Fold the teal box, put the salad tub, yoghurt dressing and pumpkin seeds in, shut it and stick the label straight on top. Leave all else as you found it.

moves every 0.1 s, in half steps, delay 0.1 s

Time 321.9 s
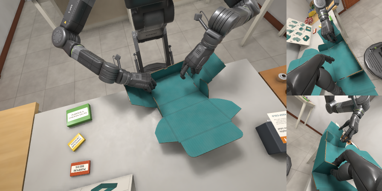C561 R490653347526597500597474504000t514541624i524550626m506556625r490538565l480538559e396607392 L542636357518598510585479548096t515512623i524394624m506394625r490460566l479461560e603612414

L525498445508516521500t500489501i500509501m500510500
L534498428508518525500t500486501i500511501m500513500
L533498431508518525500t500488501i500512500m500513500
L535498430508518525500i500511500m500513501
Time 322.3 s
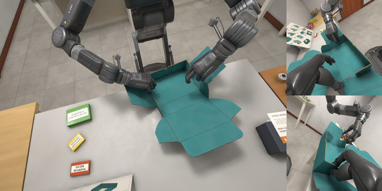C561 R490653347525597500597475504000t514540624i524550626m506555625r490538565l480538559e396607392 L546636346506599514592489538082t515502624i524404626m506405625r490460566l479461560e601610411

L533498431508520525500i500511500m500512500
L532498432507518524500t499499498i500511500m500512500
L530498438508518521500t499493499i500511500m500512500
L522498459504512514500t500490500i500511500m500505500
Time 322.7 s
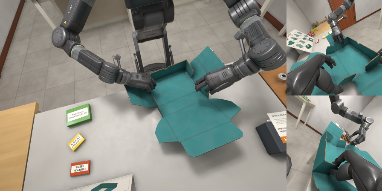C561 R490653347525597500597475504000t514540624i524550626m506555625r490538565l480538559e396607392 L552635332490598520597504525061t515496625i524418626m506420625r490460566l479461560e595604401

L510498485501504506500t500489500i500505500m500505500
Lt500489500i500504500m500503500
Lt500499500i500502500
L501500502t501490498i499508498m500508498r500500498l500499498
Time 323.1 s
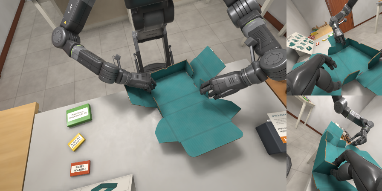C561 R489653347525597500597475504000t514540624i524550626m506555625r490538565l480538559e395607392 L554635328487597522597509521041t515483625i524426626m506427625r490460566l479461560e590599395

Lt500498500i500501500m500501500r499500500l500499500
Lt500493499i500503499m500503499r499500500
L501500502t500500501i500497501m500497501r500500501l500500501
hold
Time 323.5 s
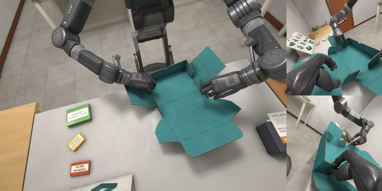C561 R489653347525597500597475504000t514540624i524550626m506555625r490538565l480538559e396607392 L554635328487597522597508522033t515478624i524430625m506430625r489460566l478460559e590599395

hold
hold
L502504520500492500500t500497500i500502500m500502500
L505512536500484500500t500494500i500505500m500505500
L510516548500480500500t500494500i500505500
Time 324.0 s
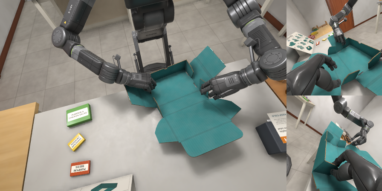C561 R489653347525597500597475504000t514540624i524550626m506555625r490538565l480538559e396607392 L554636329486597522597508523035t515478625i523429626m506428625r490460566l478461559e591600397

L509516546500482500500t500494500i500506500m500505500
L503522536500486500500t500495500i500506500m500505500
L497532525500492500500t500495500i500506500m500505500
L493540516t500495500i500506500m500505500
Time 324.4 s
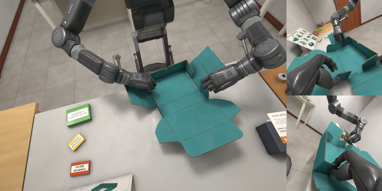C561 R490653347525597500597475504000t514540624i524550626m506555625r490538565l480538559e396607392 L555640338484597520593508536021t515471625i523436626m506435625r490460566l478461559e599609408

L493542511t499495500i500506500m500505500
L495526508t499495500i500506500m500505500
Lt500495500i500506500m500505500
Lt500494500i500506500m500505500
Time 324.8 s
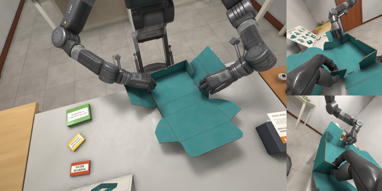C561 R490653347525597500597475504000t514540624i524550626m506555625r490538565l480538559e396607392 L554648340484597520593508537008t515465625i523443626m506441625r490460566l478461559e599613411

Lt500494500i500505500m500505500
Lt500496500m500505500
Lt501491497i499505498m500503498
Lt502479491i497511495m499508495r500500498l501500498
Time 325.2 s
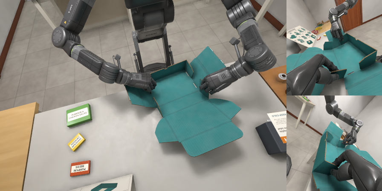C561 R490653347525597500597475504000t514540624i524550626m506555625r490538565l480538559e396607392 L554648340484597519593508537000t515462626i524447627m506446626r490460566l478461559e599613411

Lt504468484i496515493m499512492r500500497
Lt504467483i496517492m499514492l501500497
Li496518492r500500497
Lr500500497l501500498
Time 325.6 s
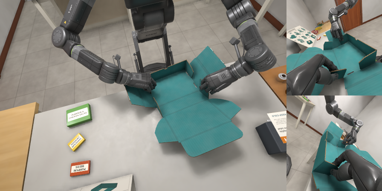C561 R490653347525597500597475504000t514540624i524550626m506555625r490538565l480538559e396607392 L554648340484597519593508537000t514459624i522447626m506446625r490460563l479460557e599613411

Li500519491m499514492l500500498
Li500519491r500500497l500500498
hold
Li495516492r500499497l500499498
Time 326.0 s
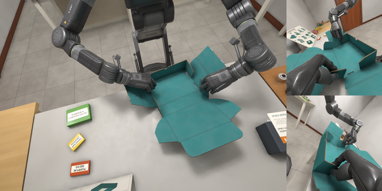C561 R490653347525597500597475504000t514540624i524550626m506555625r490538565l480538559e396607392 L554648340484597519593508536000t515459624i524448626m504447625r490460560l479460555e599613411

hold
L498498508492500498500
L492498519479500492500t504467483i492515493r500499498l500499498
L488498531468500489500
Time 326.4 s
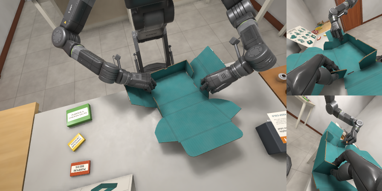C561 R490653347525597500597475504000t514540624i524550626m506555625r490538565l480538559e396607392 L554647340484597517593508537000t515460625i528450625m504447624r490459558l478459553e599613412

L487498533464500487500
L488500531464500487500t506468484i499519492r499498499
L489502528464500487500
L489504528462500488500
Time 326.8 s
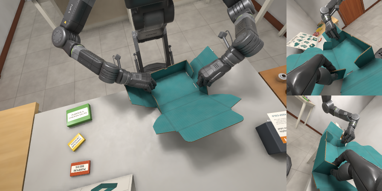C561 R490653347525597500597475504000t514540624i524550626m506555625r490538565l480538559e396607392 L552648345494600493593508535000t513459624i519447626m503447625r490458556l478459551e605617424

L487508529462500488500
L487510529468500489500
L487512529473500490500
L487516529481500492500
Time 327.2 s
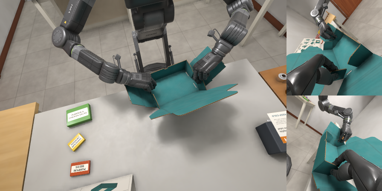C561 R490653347525597500597475504000t514540624i524550626m506555625r490538565l480538559e396607392 L550649350503595468594508533000t515460624i525448626m504447624r490457556l478459551e608621437

L486520527488502496500
L486524527493502497500
L489530528496500498500
L491526524497500499500i494518491m501511495
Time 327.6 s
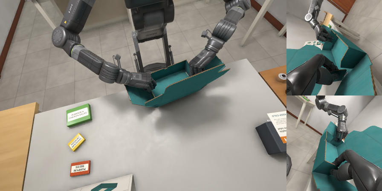C561 R490653347525597500597475504000t514540624i524550626m506555625r490538565l480538559e396607392 L548652355507590457595508531000t514460624i525448626m504448624r490457556l478459551e609623445

L496516512
L498508504
hold
Li495520491m502512494
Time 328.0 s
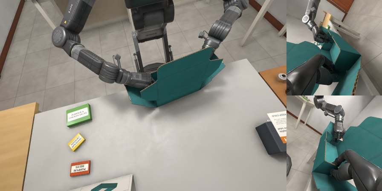C561 R490653347525597500597475504000t514540624i524550626m506555625r490538565l480538559e396607392 L547654357507589454595508531000t513459624i523448626m503448624r490457556l478459551e609624448

hold
R500510504502504499500 L500506493504504500500
R502510503502512499500 L504506476504512500500
R502510503502518499500 L508506463504518500500i494521490m504512494
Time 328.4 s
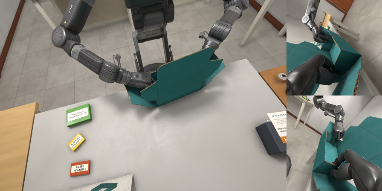C561 R490653347525597500597475503000t514540624i524550626m506555625r490538565l480538559e395607392 L546654357507589454595508529000t513460624i524447626m501448624r490457556l478459551e609623448

R504510502502520499500 L511508456503520501500
R504510502502516499500 L508508463503516501500
R503510501 L505508478i493521489m497508496
R501510502502504499500
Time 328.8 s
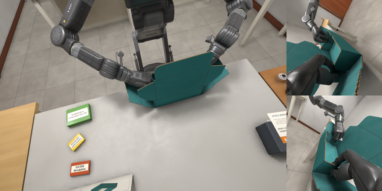C561 R490653347525597497596475492000t514540624i524550626m506555625r490538565l480538559e394607394 L548654350502589454598508518000t515460624i525448626m509448624r490457556l478459551e609621440

hold
hold
hold
R502510499506494506500
R501510497512486512500
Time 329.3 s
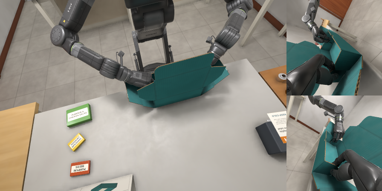C561 R490653347525597497596475491000t514540624i524550626m506555625r490538565l480538559e393607394 L548654350501589454598508518000t514460624i525447626m506448624r490457556l478459551e609621440

R502510496515482514500
R502510496516482516500
R501510497515482517500
R501510497515482517500
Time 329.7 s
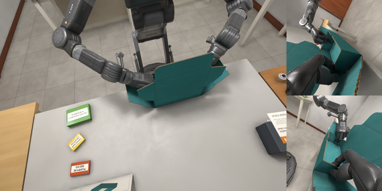C561 R490653347516598508599484500000t514540624i524550626m506554624r490538565l480538559e399606388 L548654350501589454598508518000t514459624i525448626m506448624r490457556l478459551e609621440

R501510497515484517500 Lt506467483i493522488
R501510497515484517500
R499508498512490512500
R497508499506496506500
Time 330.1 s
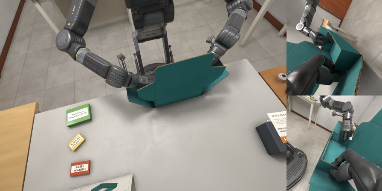C561 R490653347503598518599495511000t515540624i524551626m506553622r490538565l480538559e406605381 L548654350501589454598508518000t514459624i524447626m506447624r490457556l478459551e609621440

hold
hold
R497508502498500501500
R497508502497500499500
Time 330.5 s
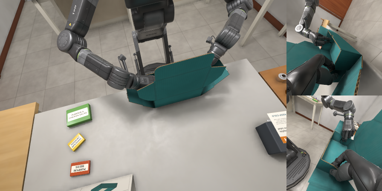C561 R490653346501598519599497513000t516540624i524551626m505552622r490538565l480538559e408605380 L548654350501589454598508518000t514459624i524447626m506447624r490457556l478459551e609621440

R497508502497500499500
hold
hold
Rr500498503l500498503
hold
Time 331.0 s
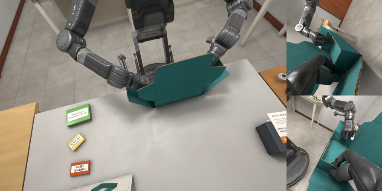C561 R490653347501599517599496513000t516540624i524551626m505552622r490538565l480538559e407605380 L548654350501589454598508518000t514459624i524447626m506447624r490457556l478459551e609621440

Rr500498503l501499503
Rr500498503l501499503 Lt507468484
Rr500498503
Rr500498503l501499503
Rr500498503l501499503
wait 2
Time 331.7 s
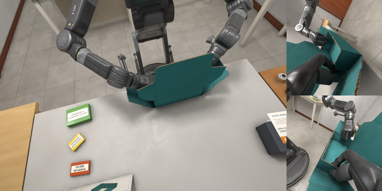C561 R490653347501599517599496513000t516540624i524551626m505552622r490534572l480534566e407605380 L548654350501589454598508518000t514459624i524447626m506447624r490457556l478459551e609621440

L501504497t504483493i497512495m499505498
L501500497t499500500i500501500m500501500
L501498497t500501500i500499500m500499500
L500492500t500501500i500499500m500498500
L499468505t501501500i500497500m500498500
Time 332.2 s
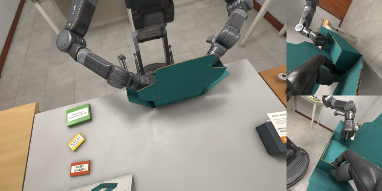C561 R490653346501599517599496513000t516540624i524551626m505552622r490533573l480534566e407605380 L548654350501589455598508518000t514461625i524446626m506446625r490457556l478459551e609621439

L497440514t501502500m500497500
Rr501498503l502499503 L495424519t501508499i499491499m500492500r500502504l500500502
Rr501498502 L496424521t500513499i499488499m500486500r500501503l500501503
Rr501498502 L497430518508500502500t500512500i500488500r500502507l501502506
